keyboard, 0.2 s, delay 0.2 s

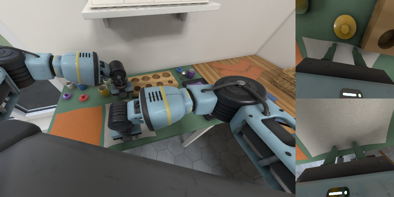R -83 477 141, 0 100 0, 97 0 23, 50. L -135 477 362, 0 100 0, 97 0 23, 50. Base. Head 12 52. Camera 493, 0 79 61, 100 0 0

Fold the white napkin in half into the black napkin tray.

R> f2 L> f2
